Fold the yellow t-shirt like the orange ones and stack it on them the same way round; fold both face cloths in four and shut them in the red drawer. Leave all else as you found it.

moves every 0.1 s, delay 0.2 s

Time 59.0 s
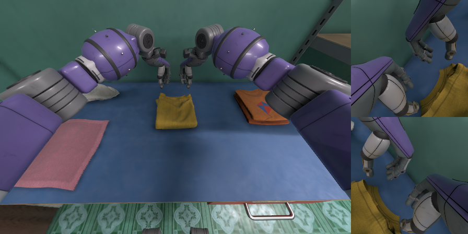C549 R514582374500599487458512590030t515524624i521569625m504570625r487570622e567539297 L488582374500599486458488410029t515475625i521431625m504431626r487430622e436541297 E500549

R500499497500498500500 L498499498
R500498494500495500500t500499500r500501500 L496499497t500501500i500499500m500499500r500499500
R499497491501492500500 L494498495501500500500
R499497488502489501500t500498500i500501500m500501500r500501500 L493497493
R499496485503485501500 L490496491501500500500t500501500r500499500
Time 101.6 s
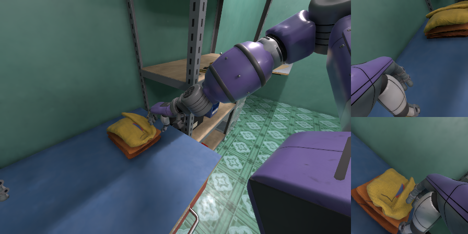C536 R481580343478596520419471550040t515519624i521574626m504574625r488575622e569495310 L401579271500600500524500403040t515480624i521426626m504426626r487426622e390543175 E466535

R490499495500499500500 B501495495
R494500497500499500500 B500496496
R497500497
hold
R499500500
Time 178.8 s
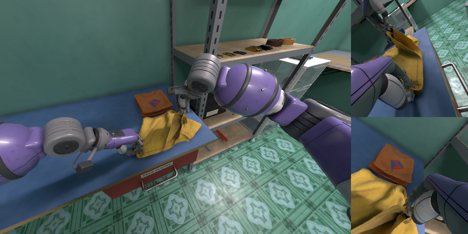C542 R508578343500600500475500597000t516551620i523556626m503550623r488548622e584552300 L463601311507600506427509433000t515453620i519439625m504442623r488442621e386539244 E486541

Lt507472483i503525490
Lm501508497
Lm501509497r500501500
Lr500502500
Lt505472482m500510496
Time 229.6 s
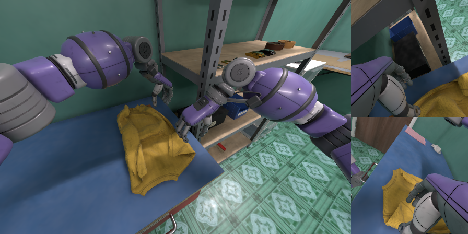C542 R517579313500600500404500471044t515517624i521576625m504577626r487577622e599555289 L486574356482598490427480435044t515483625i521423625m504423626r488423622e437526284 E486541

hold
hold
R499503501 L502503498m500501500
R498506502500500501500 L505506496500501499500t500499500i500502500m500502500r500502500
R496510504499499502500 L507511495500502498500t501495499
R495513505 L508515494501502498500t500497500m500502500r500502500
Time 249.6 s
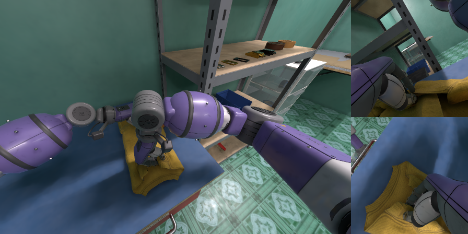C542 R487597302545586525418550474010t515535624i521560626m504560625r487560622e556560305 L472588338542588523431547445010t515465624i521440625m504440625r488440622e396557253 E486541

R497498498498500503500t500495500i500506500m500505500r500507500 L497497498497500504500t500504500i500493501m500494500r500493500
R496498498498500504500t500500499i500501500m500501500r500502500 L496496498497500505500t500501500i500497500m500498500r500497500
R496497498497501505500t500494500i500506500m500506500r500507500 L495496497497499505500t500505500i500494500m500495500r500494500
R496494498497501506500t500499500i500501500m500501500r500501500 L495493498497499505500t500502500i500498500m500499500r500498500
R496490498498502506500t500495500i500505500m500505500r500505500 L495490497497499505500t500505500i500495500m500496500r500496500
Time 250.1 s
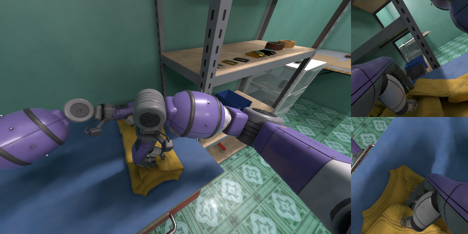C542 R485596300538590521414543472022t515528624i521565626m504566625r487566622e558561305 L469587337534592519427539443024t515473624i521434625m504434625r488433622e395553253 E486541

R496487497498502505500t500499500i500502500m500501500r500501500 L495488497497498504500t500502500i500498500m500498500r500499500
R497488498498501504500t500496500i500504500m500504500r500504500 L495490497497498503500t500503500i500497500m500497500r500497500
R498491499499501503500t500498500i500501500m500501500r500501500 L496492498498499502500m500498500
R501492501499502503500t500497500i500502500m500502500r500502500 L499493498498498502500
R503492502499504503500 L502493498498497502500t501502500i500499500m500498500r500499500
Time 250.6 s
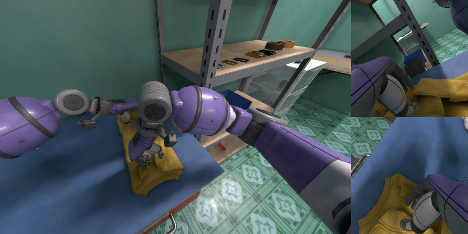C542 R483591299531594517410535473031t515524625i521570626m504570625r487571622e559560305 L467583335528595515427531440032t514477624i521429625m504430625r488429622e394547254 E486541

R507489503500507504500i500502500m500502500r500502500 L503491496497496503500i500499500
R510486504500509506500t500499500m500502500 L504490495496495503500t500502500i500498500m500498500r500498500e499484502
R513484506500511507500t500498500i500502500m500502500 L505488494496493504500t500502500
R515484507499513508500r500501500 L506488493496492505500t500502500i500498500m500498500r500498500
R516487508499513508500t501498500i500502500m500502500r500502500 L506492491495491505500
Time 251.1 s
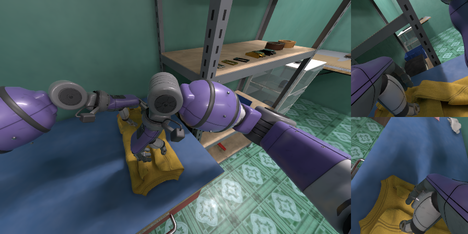C542 R487585301524596513404525486036t514521625i521573626m504573625r487573622e566560304 L468578333521597512431523432038t515479624i521427625m504427625r487426622e393541255 E486541

R517491508499513508500 L506495491496490504500t500501500i500499500
R516496509500514506500 L507498491497490503500t500501500
R516499509500515504500t500499500i500501500m500501500 L508499490497490502500t500501500i500499500m500499500r500499500
R516500510499515503500 L508500490497489502500
R516500510499515503500t500499500r500501500 L508501490497489502500t500501500i500499500
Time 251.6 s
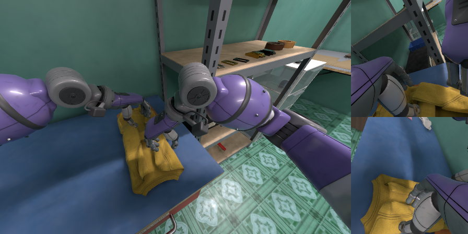C542 R494581305514599508401514508040t515520625i521574626m504575626r487575622e580560299 L470575329513599508441514420040t515481624i521425625m504425625r487425622e394535256 E486541

R517500510500515503500t500499500e522496490 L510501490498490502500
R517500509500515504500t500499500i500501500m500501500 L511501489498490502500t500501500i500499500m500499500r500499500
R517500510500514503500t500499500 L511502489498489502500
R518500511500515503500t500499500r500501500 L512503489497489502500t500501500
R518500512500515503500t500499500 L512503489497489502500
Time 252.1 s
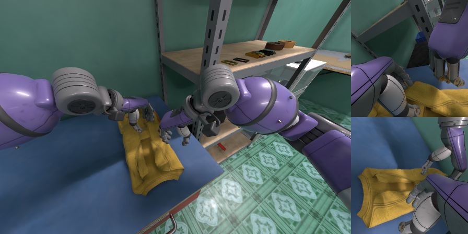C542 R504580310509600503408507537042t515518624i521576626m504576626r487576622e591559293 L476576322508600506460508409043t515482624i521424625m504424625r487424622e396534260 E486541

R519500512499515504500t500499500i500501500m500501500 L513503489498490503500t500501500i500499500r500499500
R519500512499515504500 L513505488498490503500e513495514
R519500512500515503500t500499500r501501500 L514506488497489502500t500501500m500499500
R517500511500513503500 L513506489497490502500
R516500510500512502500 L512506490498492502500
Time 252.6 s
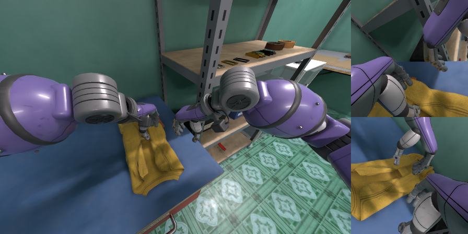C542 R514580316503600500421502562044t515517624i521577626m504577626r487577622e601557286 L482578316503600502479503402045t515483624i521423625m504423625r487423622e403533267 E486541

R512500508500509502500 L509505493499494501500
R508500505500506501500 L507504495499496501500
R504500503 L503502497
R501500501500501500500
hold
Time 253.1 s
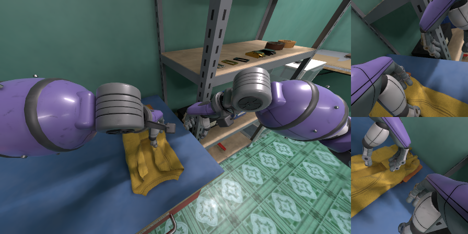C542 R519580320500600500431500572045t515517624i521577626m504577626r488577622e605555283 L487580312500600500488500401045t515483624i521423625m504423625r487423622e409533271 E486541

hold
B499500501
B491501510
B476503525
B461504541
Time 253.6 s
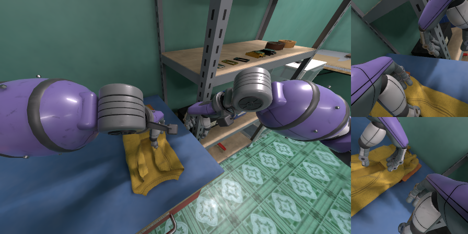C542 R519580320500600500431500573045t515517624i521577626m504577626r488577622e606555282 L486581312500600500488500401045t515483624i521423625m504423625r487423622e409533272 E486541

B452504549
B452503549
B461503540
B477502525
hold
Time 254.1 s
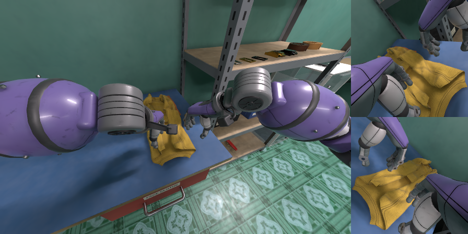C542 R519580320500600500431500573045t515517624i521577626m504577626r488578622e605556283 L486580313500600501488501401045t515483624i521423625m504423625r487423622e409533272 E486541

hold
hold
hold
hold
hold
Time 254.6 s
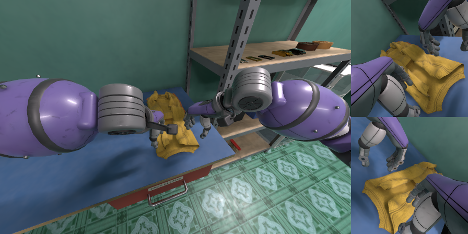C542 R519580320500600500431500573045t515517624i521577626m504577626r488578622e605555283 L486580312500600500488500401045t515483624i521423625m504423625r487423622e409533271 E486541

hold
R501503500 L501503500
R501507500501501501500 L501507499501500500500
R502512500502502501500 L501512498502500500500
R502516500502503502500 L502516498503500500500
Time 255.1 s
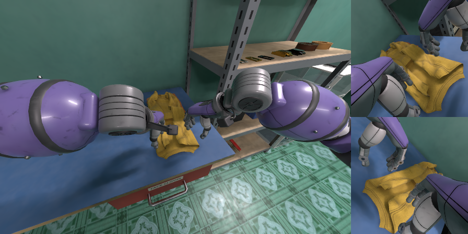C542 R520582320499600501432499573045t515517624i521577626m504577626r488578622e606556282 L487582312500600501488501401045t515483624i521423625m504423625r487423622e409534271 E486541

R502520500502504502500 L502520498503500500500
R502522500502504502500 L502522498503500500500
R502523500502503502500 L501523499503500500500
R501522499502503502500 L501522499503500500500e501512499
R501520500 L500520499
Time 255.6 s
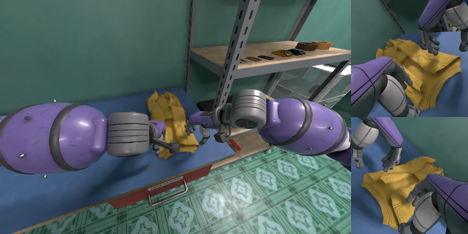C542 R520592320496600504436494577045t515517624i521577626m504577626r488578622e609559276 L488592312500600506488506401045t515483624i521423625m504423625r487423622e409541271 E486541

R500518500 L500517500
R500514500 L500514501
R500509500 L500510500
R500505500
hold
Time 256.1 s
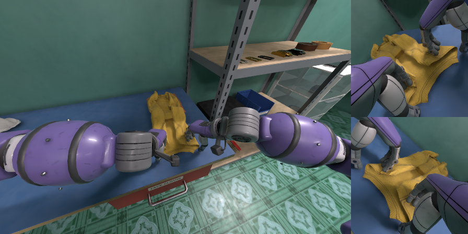C542 R521601320495600506438493578045t515517624i521577626m504577626r488578622e609562274 L488601311500600508488507401046t515483624i521423625m504423625r487423622e410546270 E486541

L500501500
hold
Rt500501500i500499500m500499500r500498500 Lt500498500i500502500m500502500r500502500
R500502500t501505499i500496499m500498499r500493500 L500502501t501495500i500503500r500505500
R499503501t501511499i500493499m500497499 Lt501488498i500506499m501504499r500505500
R499503502t502520496i500489498m500494499 L500503502t502477495i500512498m501506498r500504500
R499502502t502524494i499487497m500493498r500498500 Lt502477494i500514497m500508498r500504500
Rt502522493i499486497m500491498r500496500 L500501501t502481494i499513497m500508498r500504500
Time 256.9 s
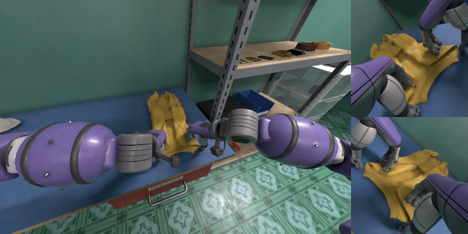C542 R520601320495600506438493578035t515523624i521572625m504575625r488571622e609562274 L488601312500600508488507401034t515475623i521427625m504426625r487427622e410547271 E486541

R500501501t501513496m500493499r499495500 L500501501t501488496i499511497m500507499r500505500
R499501502t500504499m500495500r499495500 L500501502t500496499i500506499m500505500r500505500
Rt499500502i500497500m500496501r500495500 L500501502t499500501i500505500r500505500
R499500502t499498502r500496500 L500501502t499500501i500504500r500504500
Rt499498502r500496500 Lt499500501m500502500r500504500
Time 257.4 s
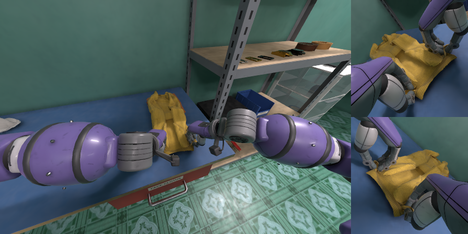C542 R520601321495600506438493578002t517544619i520559623m504564623r487564622e608563274 L488601313500600508488508401003t517456619i521440623m504436623r487435622e410547271 E486541

R500501502t499497502i500499501r500496500 L499501502m500502501
R499501502t500499501i500499501m500498501 L499501502t500497500i500504500m500503501r500503500
R499501502t500502500i500498500m500498500r500497500 L499501502t500492497i500506498m500504499
R499501502t500505498i500496499m500497500r500497500 L500502502t501487495i500509497m500506498r500502499
Rt501509497i500494498m500496499 L500502502t501485494i499510497m500506498r500502499
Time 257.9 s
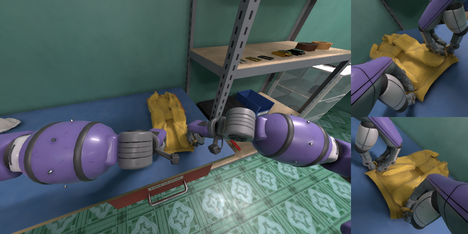C542 R519601322495600506438493578002t516541622i520557624m504561624r487559622e608563275 L488601314500600508488508401002t517457621i521442623m504439624r487440622e410547271 E486541

R500501502i500495499 L500501502r500502500
Rt500506498r500499500 Lt501487495r500502500
Rt500504499i500496499m500499500r500498500 L499502501t500490496i500509497m501504499r500502500
Rt500507497i500494498m500498500 Lt501487495i500510497m501505499r500502500
Rt502520491i500487495m501495498 Lt503475487i500518493m501508497
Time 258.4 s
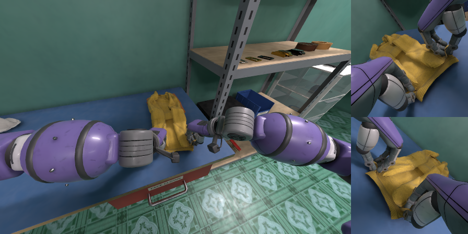C542 R519601323495600505438493578000t516542622i521556624m504557624r487555622e608563275 L488601314500600508488508401000t517457621i521442624m504442624r487444621e410547271 E486541

Rt504531482i499480491m501491496 Lt504470483i499521491m500510496r500501500
Rt504531482 Lt503470482m500510495r500502500
Rt504531482i498479490m500492497r500499500 Lt503470482i496522490m500510496
Rm500491497r500498500 Lt503470482m501510496r500502500
Rt505531481i499477489m500490496r500498500 Li495522490r500502500
Rt505531481r500498500 Lt503470481i494523489m501510495
Rt505532481 Lm500511495
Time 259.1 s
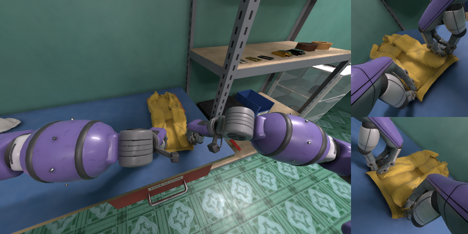C542 R519601323495600506438493578000t516544621i521557625m504555624r487553622e608563275 L488601315500600508488508401000t518454621i524442625m505444624r487447622e410547271 E486541

R500502501i500476489 Li497524489r500501500
R500501501r500499500 L499502500
R500498501m501490496 L499499500498499500500t504470481
R500495501499500498500t505533480 L499495500497499501500t505469481i498525488
R500490502497500497500i499475488m501490495r500499500 L499490501496500501500
R500486502496500497500m501489495 L500486502496500501500r500501500e501486504
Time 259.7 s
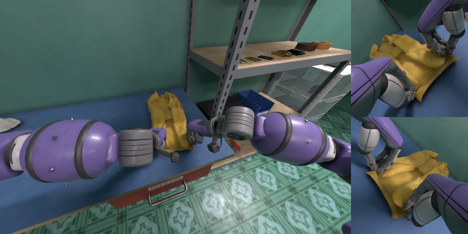C542 R519600323496600505438493578000t515544622i520556625m503554624r487551622e607563276 L488600314500600506489506401000t516454621i521442625m503445624r487448622e410546271 E486541

R500484502497501497500 L500485502496500500500m501511495e501485503
R500484502497500498500m502489495r500499500 L500484502496500499500
R500484503496500499500t505532480i497476488 L500484503496500499500
R500485503496500499500 L500485503496500499500i497526488m502511495
R500488503497500499500 L500488502497500499500t504469481
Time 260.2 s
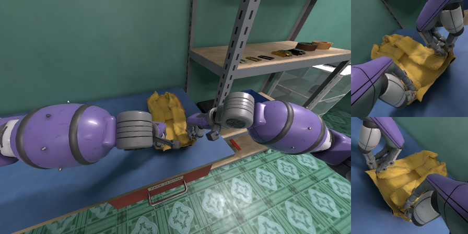C542 R520593323500600499438501578000t515546621i522555625m503554624r487550622e604561281 L488593315500600499489499401000t516454621i522442625m503445624r487449622e411539272 E486541

R499491502498500499500 L500490502498500499500
R499495501 Lt504468480m501512494r500501500
R500498501
Li497526487
hold
